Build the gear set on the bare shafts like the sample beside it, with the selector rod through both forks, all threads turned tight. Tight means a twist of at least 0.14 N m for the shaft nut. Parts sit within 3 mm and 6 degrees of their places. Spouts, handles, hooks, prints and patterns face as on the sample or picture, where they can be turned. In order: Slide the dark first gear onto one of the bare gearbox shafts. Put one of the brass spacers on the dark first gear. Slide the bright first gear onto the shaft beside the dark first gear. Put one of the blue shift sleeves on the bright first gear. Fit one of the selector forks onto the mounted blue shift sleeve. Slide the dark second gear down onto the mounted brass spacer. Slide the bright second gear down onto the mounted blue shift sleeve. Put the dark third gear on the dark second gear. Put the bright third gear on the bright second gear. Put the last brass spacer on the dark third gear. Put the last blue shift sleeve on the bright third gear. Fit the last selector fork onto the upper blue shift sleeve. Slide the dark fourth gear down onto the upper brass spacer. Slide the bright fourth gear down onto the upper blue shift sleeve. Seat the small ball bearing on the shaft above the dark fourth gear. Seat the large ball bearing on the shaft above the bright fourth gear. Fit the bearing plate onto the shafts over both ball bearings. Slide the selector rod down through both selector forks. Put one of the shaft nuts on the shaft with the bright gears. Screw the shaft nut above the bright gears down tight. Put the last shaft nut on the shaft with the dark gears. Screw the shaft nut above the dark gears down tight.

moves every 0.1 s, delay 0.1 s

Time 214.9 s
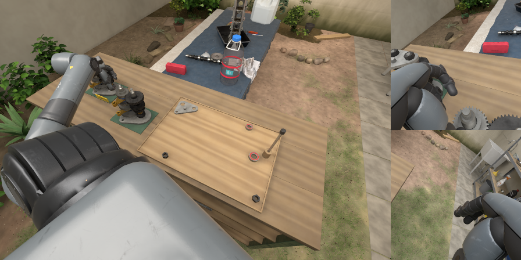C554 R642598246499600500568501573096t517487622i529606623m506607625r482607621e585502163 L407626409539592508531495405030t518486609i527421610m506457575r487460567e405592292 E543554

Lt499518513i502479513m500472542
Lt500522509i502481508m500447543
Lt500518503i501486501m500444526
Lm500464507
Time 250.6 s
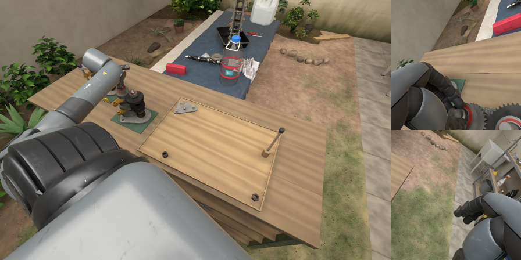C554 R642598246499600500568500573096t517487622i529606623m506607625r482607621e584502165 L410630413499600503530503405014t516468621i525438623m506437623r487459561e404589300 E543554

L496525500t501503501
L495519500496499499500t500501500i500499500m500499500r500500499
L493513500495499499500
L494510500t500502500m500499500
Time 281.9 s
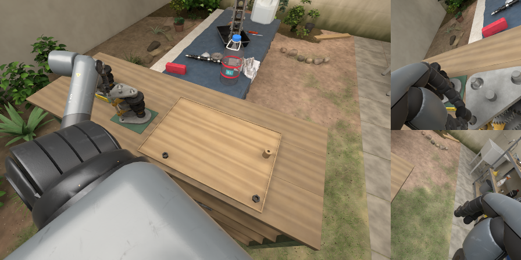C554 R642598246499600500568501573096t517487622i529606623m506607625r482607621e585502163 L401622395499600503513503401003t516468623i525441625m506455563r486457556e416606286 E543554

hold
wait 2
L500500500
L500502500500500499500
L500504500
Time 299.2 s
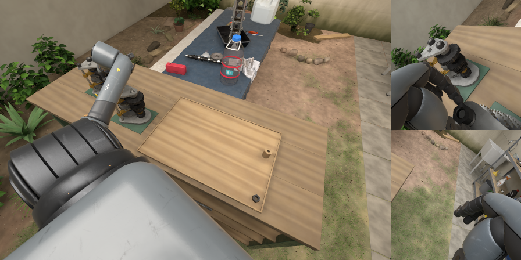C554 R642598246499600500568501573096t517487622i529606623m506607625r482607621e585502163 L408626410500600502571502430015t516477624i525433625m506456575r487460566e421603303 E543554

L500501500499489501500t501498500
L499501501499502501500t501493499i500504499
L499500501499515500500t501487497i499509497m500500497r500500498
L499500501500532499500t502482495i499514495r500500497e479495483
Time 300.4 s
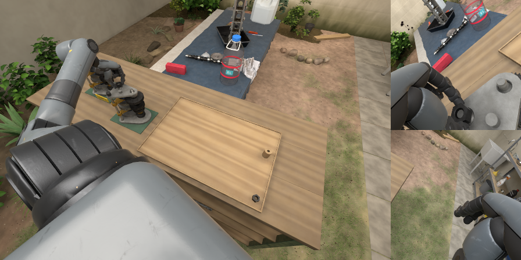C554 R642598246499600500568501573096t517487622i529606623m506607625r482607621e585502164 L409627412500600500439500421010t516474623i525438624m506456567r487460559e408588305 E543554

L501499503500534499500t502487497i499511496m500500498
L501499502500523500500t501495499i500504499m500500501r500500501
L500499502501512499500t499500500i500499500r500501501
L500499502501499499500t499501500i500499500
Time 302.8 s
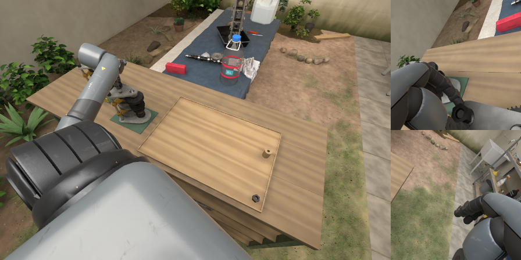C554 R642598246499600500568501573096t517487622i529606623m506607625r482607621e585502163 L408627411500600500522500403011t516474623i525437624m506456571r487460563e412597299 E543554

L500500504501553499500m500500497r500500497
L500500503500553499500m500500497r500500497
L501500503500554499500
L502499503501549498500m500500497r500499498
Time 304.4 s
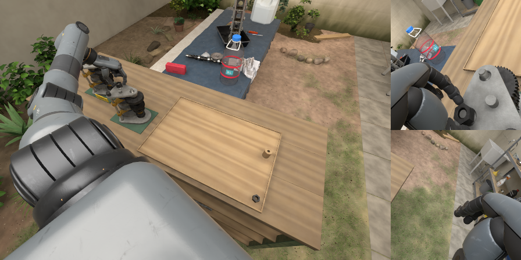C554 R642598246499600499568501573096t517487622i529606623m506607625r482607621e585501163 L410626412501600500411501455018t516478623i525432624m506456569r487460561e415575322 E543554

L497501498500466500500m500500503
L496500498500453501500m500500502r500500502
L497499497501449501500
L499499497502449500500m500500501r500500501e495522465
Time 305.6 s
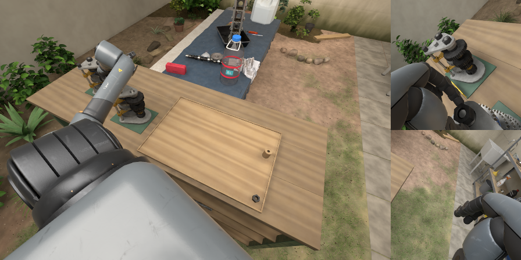C554 R642598246499600500568501573096t517487622i529606623m506607625r482607621e585502163 L408626410500600503577502436014t515476624i525436625m506456575r487460566e416599303 E543554

L499501501499501501500t502486497i499507497r500500497
L499500501499513500500t502486497i499509497m500500497r500500497
L498501502499530500500t502485496m500500497r500500497
L498501504500546500500t503483496i499511497m500500497r500500497
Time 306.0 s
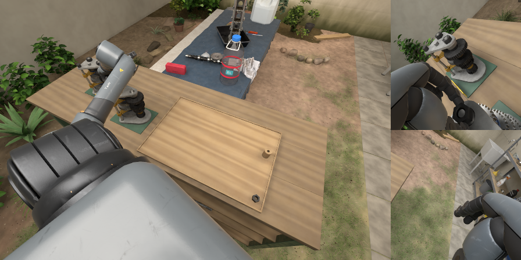C554 R642598246499600500568501573096t517487622i529606623m506607625r482607621e585502163 L408627410499600501571501429011t515474623i525436624m506456571r487460563e417599304 E543554

L499500504500553499500m500500497r500500497
L499500504500555499500m500500497r500500497
L500501505500555500500i499512496m500500497
L500501505500553500500t503485496m500500497r500499497
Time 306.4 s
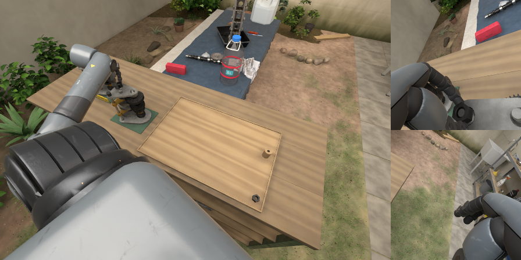C554 R642598246499600500568501573096t517487622i529606623m506607625r482607621e585502163 L409627411500600501500501400010t515473623i525436624m506456567r487460560e407592297 E543554

L501501504500553499500
L502501504500553499500m500499497
L503500503501546499500r500499499
L503500503501538498500i499511496
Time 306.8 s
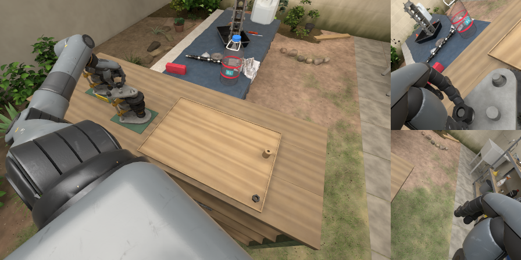C554 R642598246499600500568501573096t517487622i529606623m506607625r482607621e585502163 L409627412501600501424501435010t515473623i525436624m506455564r487459557e408580312 E543554

L502500502500527499500t502493499i500505499m500500501
L502499501500516500500t500501500i500499500r500501500
L501499501500503500500m500501501
L500500501500490500500t499501500i500498500
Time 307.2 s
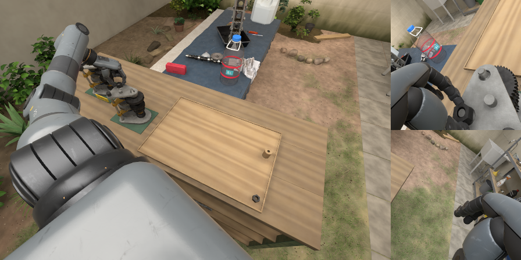C554 R642598246499600500568501573096t517487622i529606623m506607625r482607621e585502163 L410627412501600501410501456013t516475624i525435624m506455564r487458557e413575321 E543554

L499501500500475500500t500501500i500498500
L497501498500459500500t500501499i500497500
L497500497500451500500t500501499e484527454
L498498497501448500500t500502500m500500504r500500504e495529462
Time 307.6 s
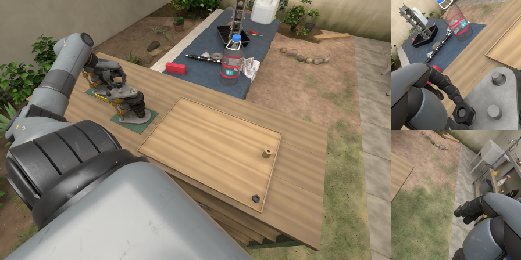C554 R642598246499600499568501573096t517487622i529606623m506607625r482607621e585502163 L409627412501600500440500420015t515476623i525433624m506456564r487459557e407581309 E543554

L499498498501448500500t501502500i500499500
L500500498501448500500i500498501m500500506r500501505
L500501498500448501500m500500505r500501505
L501501498499447501500m500500505r500500505
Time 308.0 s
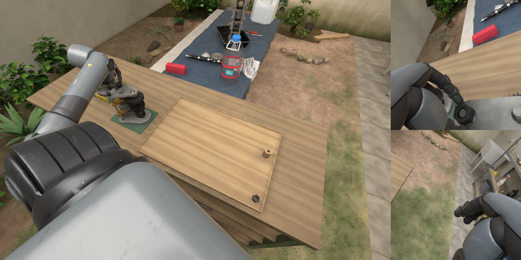C554 R642598246499600500568501573096t517487622i529606623m506607625r482607621e585502163 L408627411501600502515502401018t516478623i526431625m506456570r487460562e406592297 E543554

L501501498500449501500t501496500i500504500m500500504r500500504
L501501499500459501500t501490501i500505500
L501501499499471501500t500494501i499505500
L501501499499482501500t501502500i500505500
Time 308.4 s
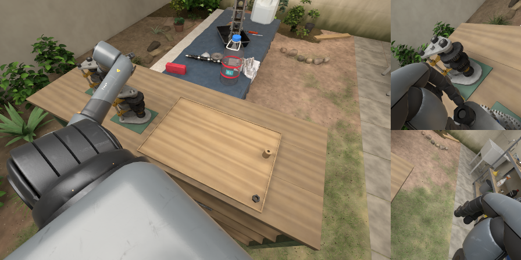C554 R642598246499600500568501573096t517487622i529606623m506607625r482607621e585502163 L408627410500600502574502432015t515476624i525434625m506456574r487460566e416599302 E543554

Lt502496498i500503499
L499501502499506500500t502490497i500507497m500500498r500500498
L499501502499521500500t501484497i499512496m500500497r500500497
L499500502500539500500t501486497i499509497
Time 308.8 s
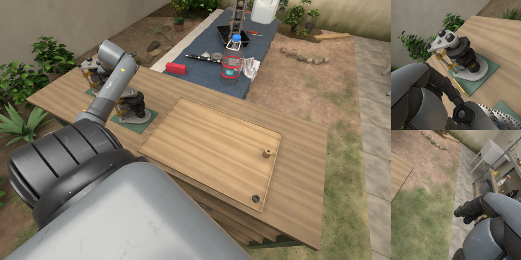C554 R642598245499600499568501573096t517487622i529606623m506607625r482607621e585502163 L408627410499600502575502434012t516476623i525437624m506456574r487460565e418599304 E543554

L499500502500551500500t502485497i499510497m500500497r500500497
L499500503500555499500t503485496i499512496m500500497r500500497
L499500504500555499500i499513495m500500497
L500500504500554500500m500500497r500500497
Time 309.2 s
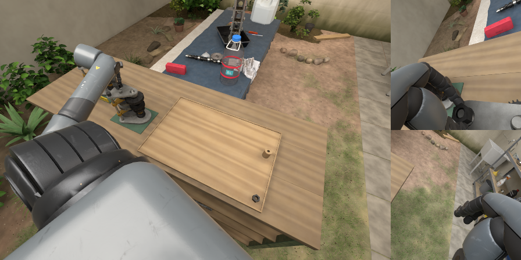C554 R642598246499600500568501573096t517487622i529606623m506607625r482607621e585502163 L409627411500600501500501400010t515474623i525437624m506456569r487460561e406591297 E543554

L500500503500553500500m500500497
L501500503500552499500
L502500503500551498500t503485497i499513496m500500497r500499498
L502499503501543498500
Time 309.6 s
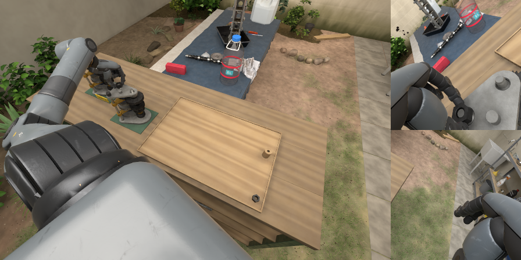C554 R642598246499600500568501573096t517487622i529606623m506607625r482607621e585502163 L409627412500600500436501423010t515473623i525437624m506456566r487460559e405583305 E543554

L502499502501533499500t502490498i499509498
L502499501500520500500t500497499i500503499m500500501r500501501
L501499501500509500500t499500500i500499500m500500502
L500500501500496500500t499501500
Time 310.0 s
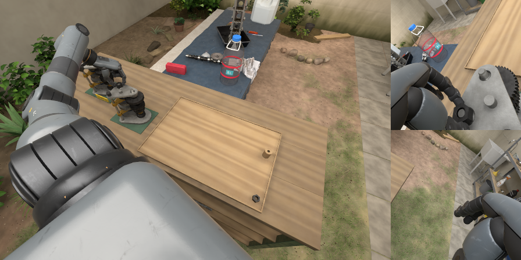C554 R642598246499600500568501573096t517487622i529606623m506607625r482607621e585502163 L410627412501600501411502455012t516475623i525436624m506456565r487460558e413576320 E543554

L499500501500483500500t499501500i500498500
L497500499500467500500t500502500i500497500
L497500498500454500500e479523454
L498500497500449500500i500498500m500500501r500500501e491530458
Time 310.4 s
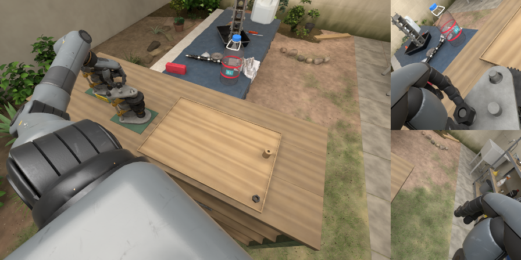C554 R642598245499600499568501573096t517487622i529606623m506607625r482607621e585502163 L409627412501600500432501427015t515477624i525434624m506456566r487460559e408580312 E543554

L499499497501448500500i500499500m500500502r500500502
L499499498501448500500i500499500r500500502e506525478
L500500498500448501500t501500500i500498500m500500504r500500504
L500501498500447501500m500500505r500500505
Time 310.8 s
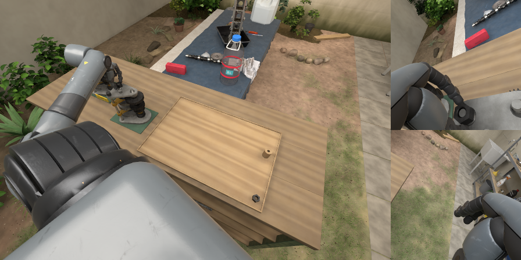C554 R642598246499600500568501573096t517487622i529606623m506607625r482607621e585501163 L408626411501600501504501400017t516478624i525432624m506456568r487460561e406591297 E543554

L500501498500446501500t501497500i500500501m500500506r500500505
L501501498500454501500t501494500i500503501
L501501498499465501500t501497500i500504500
L501501499499476501500t501499500i499506500
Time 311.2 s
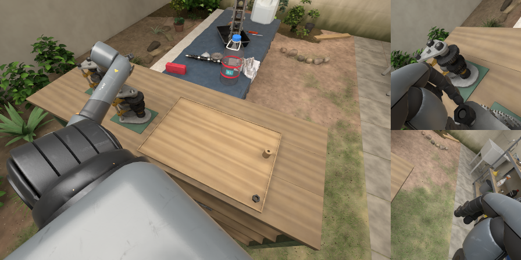C554 R642598246499600500568501573096t517487622i529606623m506607625r482607621e585501163 L408626410500600502570502429015t515476624i525432625m506456575r487460566e415599301 E543554

L501500501499487501500t502497499i500503499
L500501501499494500500t501491498i499506498m500500499r500500499
Lt501486497i499510497m500500497r500500497
Lt502483496i499512496
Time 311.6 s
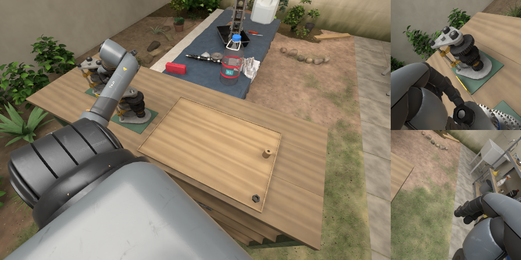C554 R642598246499600500568501573096t517487622i529606623m506607625r482607621e585501163 L408627409499600502582502443012t516476624i525437624m506456574r487460566e420600306 E543554

Lt502483496i499512496m500500497r500500497
Lm500500497r500500497
L499500501500506500500t503484496m500500497r500500497
L498500501500515500500i499512496m500500497r500500497
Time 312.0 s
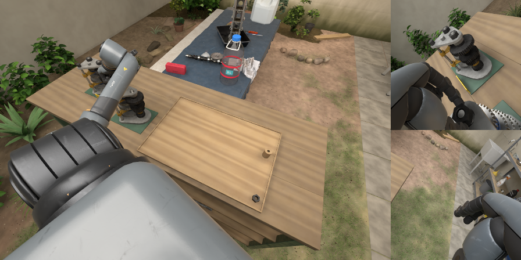C554 R642598246499600500568501573096t517487622i529606623m506607625r482607621e585501163 L408627410499600501581502442011t515474623i525438624m506456570r487460562e420600306 E543554

L498500501500531500500m500500497r500500497e480493483
L498500502499546500500
L498500503500553499500t504484496m500500497r500499498
L499500503500554499500
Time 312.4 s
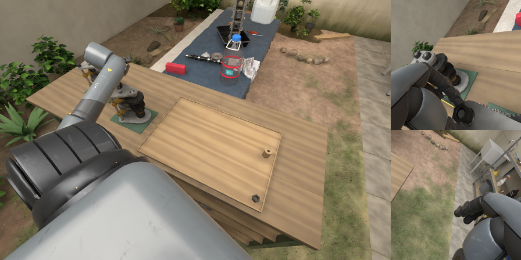C554 R642598246499600500568501573096t517487622i529606623m506607625r482607621e585501163 L408627410499600501539501408011t515474623i525438624m506456567r487460559e412597300 E543554

L500500503500553499500
L500500503500553499500m500499498r500499499
L501500503500552499500
L501500503500552499500
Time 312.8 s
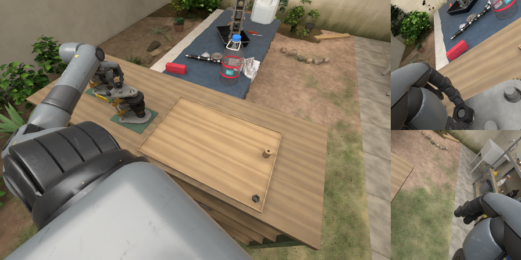C554 R642598246499600500568501573096t517487622i529606623m506607625r482607621e585501163 L409627412500600500461500408011t516474623i525437624m506455564r487459557e405587300 E543554

L502500502501548498500
L502500502501538499500t502486497r500499499
L502499501500526499500t501493498i500506498r500499500
L501499501500515500500t499500500i500499500r500501500
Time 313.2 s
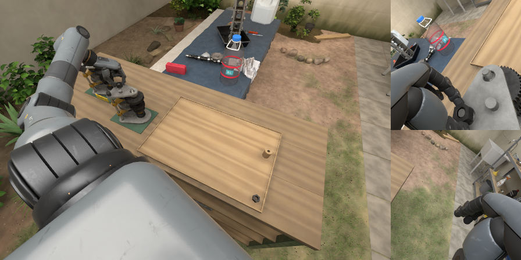C554 R642598246499600500568501573096t517487622i529606623m506607625r482607621e585501163 L410627412501600501414501449011t516474623i525437624m506455564r486458556e411578317 E543554

L500500501500502500500t500501500r500501501
L499500500500490500500t500501500i500498500
L498500499499475500500t500501500i500498500
L497501498499460501500t500503500i500497500
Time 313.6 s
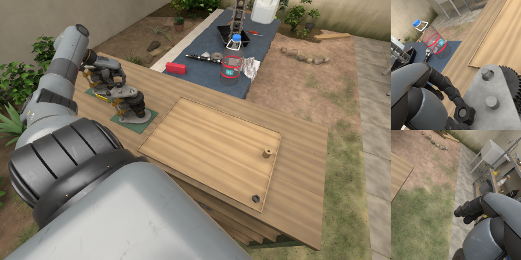C554 R642598245499600499568501573096t517487622i529606623m506607625r482607621e585501163 L409627412501600500416501445014t516476624i525435625m506455564r487459557e412577318 E543554

L497500497500451501500i500497500e483525454
L498499497501448500500t500502500i500497500m500500501e496530462
L499499498502448500500
L500500498501449501500m500501505r500501504e510525484
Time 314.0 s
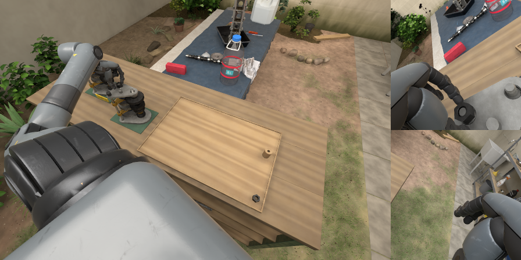C554 R642598246499600500568501573096t517487622i529606623m506607625r482607621e585502164 L408627412501600500476501403019t516478624i526431625m506455564r487458557e406587301 E543554

L500501498500448501500i500499500m500501507r500501505
L501501498500446501500m500501507r500501506
L501501498500449501500t501495500i500503500m500500507r500500506
L501501498500458501500
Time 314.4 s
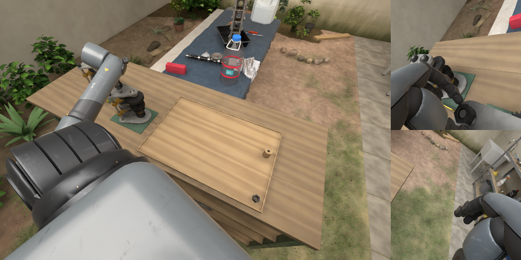C554 R642598246499600500568501573096t517487622i529606623m506607625r482607621e585501163 L408626410500600502560502420018t516478624i526431625m506456572r487460564e415599301 E543554

L501501498500470501500t501500500i500504500
L501500500499482501500t501500500i500504500r500500501
L500501501499494500500i500504500
L499501501499507500500i499504500
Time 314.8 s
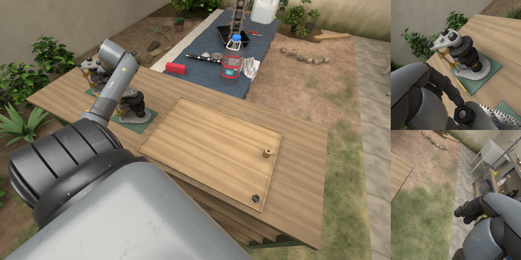C554 R642598246499600500568501573096t517487622i529606623m506607625r482607621e585501163 L408626410499600502580502441015t517478624i525435625m506456575r487460566e420600305 E543554

L499501500499521500500t501496499i500501499
L499500501499538500500t501490498i500505498m500500498r500500498e477490480
L499500502500550499500t501484496i499511496m500500497r500500497
L499499503500554499500t501484496i499513495
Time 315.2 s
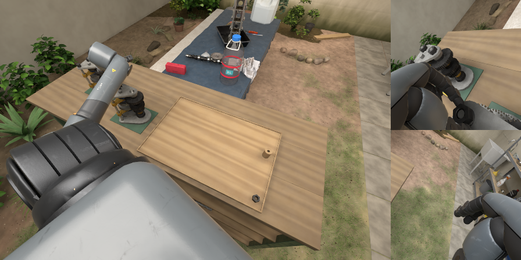C554 R642598246499600500568501573096t517487622i529606623m506607625r482607621e585501163 L408627410499600501549501413013t517476623i525437624m506456574r487460566e414599301 E543554

L499499503500554499500i499514496m500500497r500500497
L500500503500554499500t501486497m500500497r500500497
L501499503500553499500m500500497
L501499503500553499500i499513495m500500497r500500497
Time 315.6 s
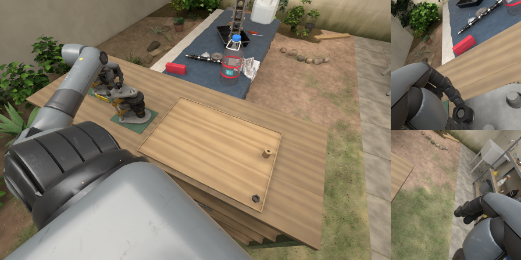C554 R642598246499600500568501573096t517487622i529606623m506607625r482607621e585502163 L409627411500600500470500405011t516475623i525437624m506456570r487460562e405589299 E543554

L501500503501550499500
L502499502501542499500m500500497r500499497
L501499501500532499500t501490498i499509497m500500498r500500499
L501499501500521499500t501497500i500503500m500500501r500500501
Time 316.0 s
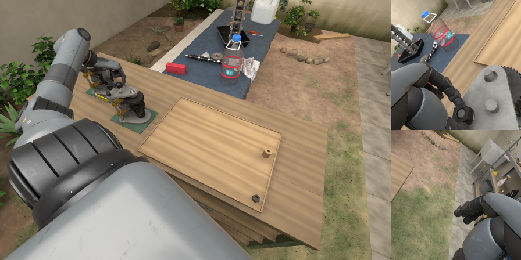C554 R642598246499600500568501573096t517487622i529606623m506607625r482607621e585502163 L410627412501600501416501445011t516475623i525438624m506456567r487459559e409579314 E543554

Lt500501500i500499500
L499499500500496500500t500501500i500499500
L498500500499483500500t499501500i500498500
L497500499499467501500t499502500i500498500
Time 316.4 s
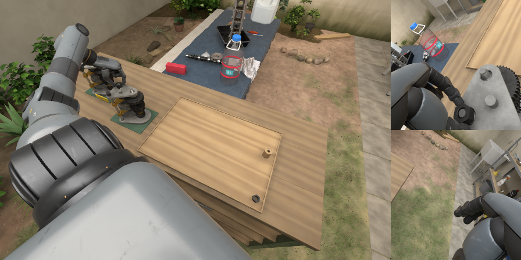C554 R642598245499600499568501573096t517487622i529606623m506607625r482607621e585501163 L410627412501600501414501449014t517476624i525436624m506456568r487459560e413576320 E543554

L497500498500454501500t500503500i500497500
L498500497501449500500t500501500e490530456
L499499497501448500500e503533467
L499499498501447500500
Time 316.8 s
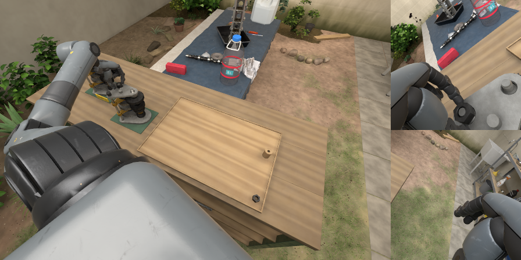C554 R642598246499600500568501573096t517487622i529606623m506607625r482607621e585501164 L409627412501600500465501406018t516478624i525432625m506456568r487459560e406586303 E543554

L500500498501445501500i500498500m500500502r500500502
L500501498500445501500m500500504r500501504
L501501498500446501500t501497500i500501500m500500506r500500506
L501501498500454501500t501494500i500504500r500500505
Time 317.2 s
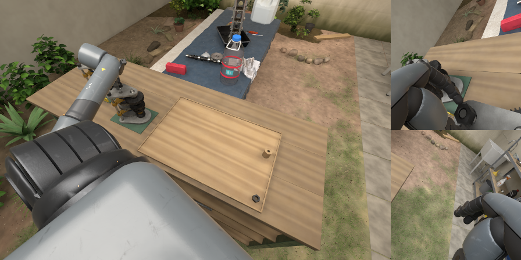C554 R642598246499600500568501573096t517487622i529606623m506607625r482607621e585501163 L408627410500600502545501411018t516478624i526431625m506456571r487460563e411596298 E543554

L502501498500465501500
L501500499499478501500t501500500i500504500
L501501500499489501500i500504501
L500501501499502500500t502498499i500502500
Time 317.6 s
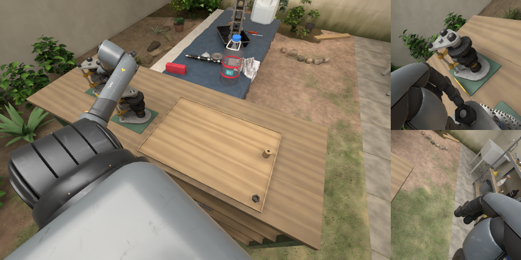C554 R642598246499600500568501573096t517487622i529606623m506607625r482607621e585501163 L408626409499600502580502440014t515477624i525436625m506456575r487460567e419600305 E543554

L500501502499514500500t502491499i500503499m500500499r500500499
L499501502499531500500t501488498i499507497m500500497r500500497
L499500503499547500500t501487498
L499500503500553499500t501487497i499509497m500500497r500500497
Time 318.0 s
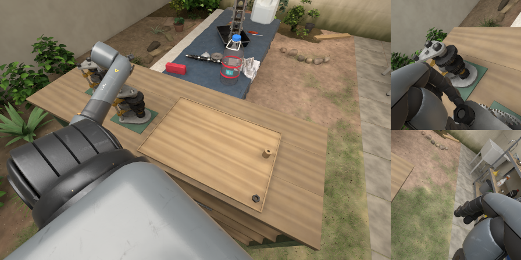C554 R642598246499600500568501573096t517487622i529606623m506607625r482607621e585501163 L408627410499600501556501417013t516476624i525436625m506456573r487460565e416600302 E543554

L499500504500555499500t502486497i499511496m500500497r500500497
L501500504500555499500i499513495m500500497r500500497
L503500503500553499500t503488497i499514495m500500497r500500497
L504500502500552499500m500500497r500500497
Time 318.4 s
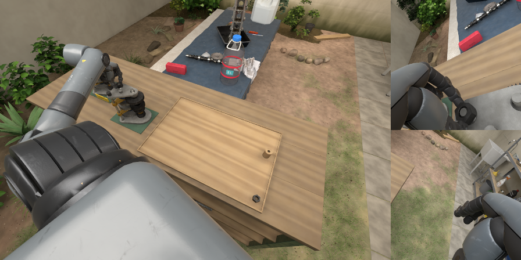C554 R642598245500600500568501573096t517487622i529606623m506607625r482607621e586501163 L408627412500600501478501403008t515471623i525437624m506456569r487460561e407591298 E543554

L505500501500553499500t503488497i499514495m500500497
L504499500500546498500m500500497r500499497
L504499499499536498500t503489497i499513496r500499498
L503499498499524499500t502495499i500506498m500500499r500499500
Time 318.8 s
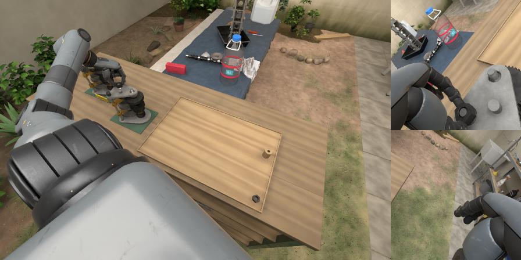C554 R642598245499600499568501573096t517487622i529606623m506607625r482607621e585501163 L409627412501600501419502442008t514471623i525438624m506456565r487459558e410580313 E543554

L502498498500514500500t501500500i500499500m500500502r500501502
L501498498500506500500t500501500i500498500
Lt500501500i500498500
Lt501501500i500498500
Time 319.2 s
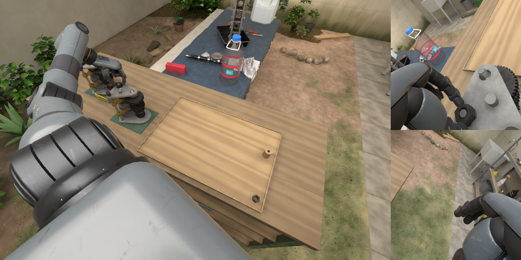C554 R642598245499600499568501573096t517487622i529606623m506607625r482607621e585501163 L410627412502600501409502458011t514474623i525435624m506456567r487460559e415575322 E543554

Lt501502500i500497500
Lt501502500
Lt501502500
L500500499500495501500
L499500499500487501500i500501500
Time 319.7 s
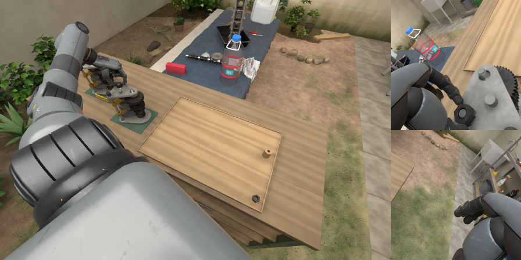C554 R642598246499600499568501573096t517487622i529606623m506607625r482607621e585501163 L410627412502600500410502457016t515476623i525432624m506456567r487460559e414576321 E543554

L498501499500471500500
L496501498500455500500t500499500
L496500497500449501500
L498498497501449501500t500499500i500499500m500500501r500500501
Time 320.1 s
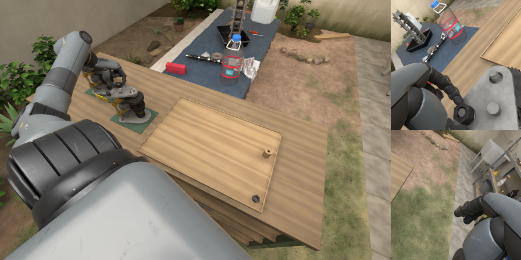C554 R642598245499600499568501573096t517487622i529606623m506607625r482607621e585501163 L409627412501600500435500424016t515477623i525433624m506456567r487460559e407582308 E543554

L500499498502449500500t500501500i500499500m500500502r500500502e499521473
L500500498501449500500
L500501498501447500500
L500501498501446501500t501501500i500499500m500501503r500500503
